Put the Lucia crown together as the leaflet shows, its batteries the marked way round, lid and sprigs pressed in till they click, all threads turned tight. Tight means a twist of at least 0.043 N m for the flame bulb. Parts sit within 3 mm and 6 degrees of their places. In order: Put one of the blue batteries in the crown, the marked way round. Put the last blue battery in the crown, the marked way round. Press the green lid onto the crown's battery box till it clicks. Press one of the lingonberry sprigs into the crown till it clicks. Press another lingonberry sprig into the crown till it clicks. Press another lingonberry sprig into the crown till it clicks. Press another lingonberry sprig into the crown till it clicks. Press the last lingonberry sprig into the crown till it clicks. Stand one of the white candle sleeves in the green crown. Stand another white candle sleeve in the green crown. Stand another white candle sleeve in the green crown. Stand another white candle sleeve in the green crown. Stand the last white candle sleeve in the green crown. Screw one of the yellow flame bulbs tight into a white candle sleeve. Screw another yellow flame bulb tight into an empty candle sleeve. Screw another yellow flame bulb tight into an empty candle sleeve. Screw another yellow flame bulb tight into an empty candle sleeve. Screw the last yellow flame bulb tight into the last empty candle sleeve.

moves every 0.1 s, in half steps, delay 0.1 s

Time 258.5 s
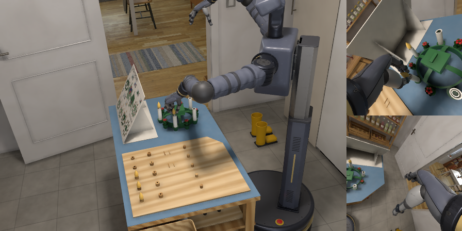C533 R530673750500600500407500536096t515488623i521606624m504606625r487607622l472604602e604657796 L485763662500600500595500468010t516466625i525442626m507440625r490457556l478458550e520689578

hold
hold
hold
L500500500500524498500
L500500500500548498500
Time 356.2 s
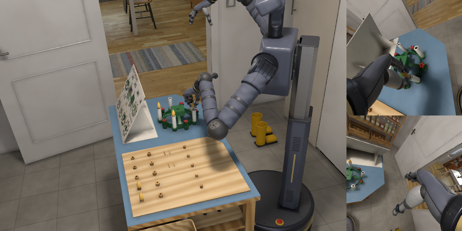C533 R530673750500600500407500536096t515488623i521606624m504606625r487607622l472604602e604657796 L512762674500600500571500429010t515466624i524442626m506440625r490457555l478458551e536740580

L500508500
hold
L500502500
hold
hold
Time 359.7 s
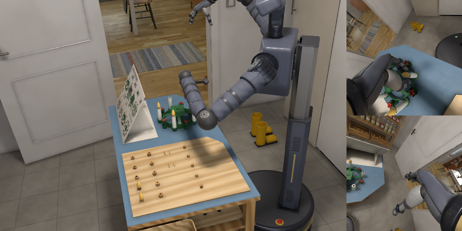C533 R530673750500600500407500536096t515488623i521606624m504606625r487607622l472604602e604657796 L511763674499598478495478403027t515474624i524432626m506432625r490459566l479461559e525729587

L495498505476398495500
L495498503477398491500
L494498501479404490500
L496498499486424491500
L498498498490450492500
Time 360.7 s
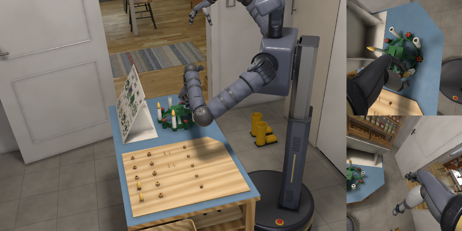C533 R530673750500600500407500536096t515488623i521606624m504606625r487607622l472604602e604657796 L511762674535590474572456446027t515474624i524432626m506432625r490460566l479461559e522732597

hold
hold
Lt500496500i500505500m500504500
Lt500495500i500506500
Lt500495500i500506500m500504500
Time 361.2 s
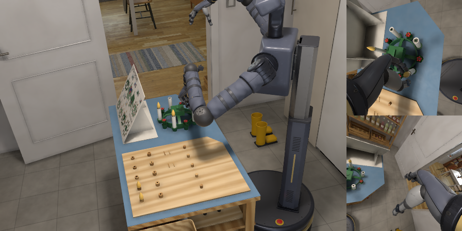C533 R530674750500600500407500536096t515488623i521606624m504606625r487607622l472604602e604657796 L511762674535590474572456446021t515471624i524436626m506435625r490460566l479461559e522732597

Lt500496500i500504500m500504500
Lt500496500i500501499m500504500
Lt500496500m500504500
Lt500501500m500505500
Lt500496499i499505499m500502499
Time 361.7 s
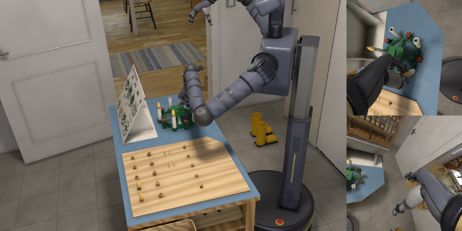C533 R530674750500600500407500536096t515488623i521606624m504606625r487607622l472604602e604657796 L511762674535590474572456446015t515468625i524437625m506439626r490460566l479461559e522732597

Lt500492497i499507499m500504498r500499498l500499498
Lt501490497r500500497l501500497
L502500500500504500500m500504498
L502500502500522500500r500500497l501500497
L503500503500548500500r500500497
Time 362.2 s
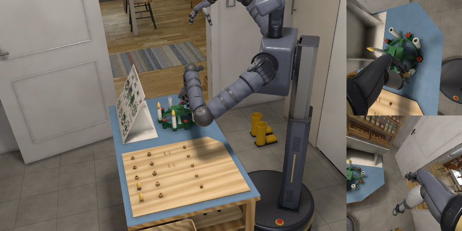C533 R530674750500600500407500536096t515488623i521606624m504606625r487607622l472604602e604657796 L511762674534590473570456444013t515467624i524439626m506439625r490460563l479461557e522732597

L505500503500576500500l500500498
L507500503500598500500r500500497l500500498
L509500502500608500500t501490497i499506498m500505497l500500498
L509500502500610500500t501489497m499506497r500499497l500499498
L510500500500610498500t501487496i499507498l500499498
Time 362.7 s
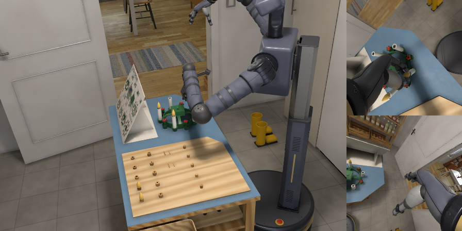C533 R530674750500600500407500536096t515488623i521606624m504606625r487607622l472604602e604657796 L512762675503590456507456410013t515467624i524439625m507439625r490460559l479461553e520729598

L509498496500608498500
L507500494500608500500r499499499l500499499
L507500494500610500500
L505500493500610500500
L502500491500610500500r500499499l500499499
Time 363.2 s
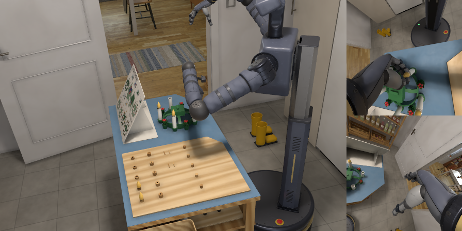C533 R530674750500600500407500536096t515488623i521606624m504606625r487607622l472604602e604657796 L512762675464590475427456448012t515467624i524439625m505440625r490459557l478459551e517725601

L500500492500610500500e488472501
L500500492500610498500e484460501
L498500492500610500500e483450498
L496500493500608500500e487456497
L494500493500608500500e490458494
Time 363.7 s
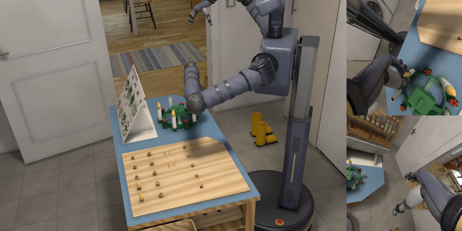C533 R530673750500600500407500536096t515488623i521606624m504606625r487607622l472604602e604657796 L512762674462590522422456544012t515467624i524439625m505440625r490458556l478458551e513715601

L495500495500606500500e491458498
L495500497500588500500
L496500499500562500500t501491498i499505499m500504499r500499500
L498500500498534500500t500497499i500502499m500501499
Lt500501500i500499500m500499500r500501500
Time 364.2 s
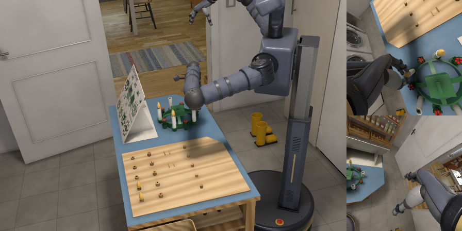C533 R530673750500600500407500536096t515488623i521606624m504606625r487607622l472604602e604657796 L512762673485590541468457585013t515467624i524439626m505440625r490457556l478458551e512709599

Lt500502500i500498500m500498500r500501500
Lt500503500i500497500m500496500
L500500500t500504500i500496500m500495500
Lt500505500i499494500r500500503l500502503
Li499496500m501497501r500501503l500501503
